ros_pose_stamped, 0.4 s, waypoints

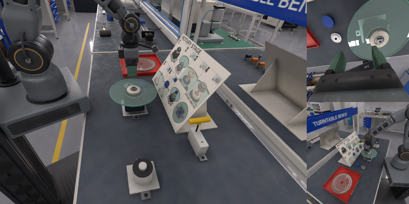R 378 -114 168, 0 -1 -100, -40 -92 1, 69. Base. Camera 51 -678 511, 50 60 -63, 80 -60 6
pose: {position: {x: 0.3777, y: -0.1135, z: 0.1682}, orientation: {x: 0.979, y: -0.206, z: 0.002, w: 0.003}}
gripper: {position: 0.0689}
base: {forward: 0.0000, left: 0.0000, turn_left: 0.000}

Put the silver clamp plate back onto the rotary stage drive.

pose: {position: {x: 0.4130, y: -0.0300, z: 0.1490}, orientation: {x: 0.979, y: -0.206, z: 0.002, w: 0.000}}
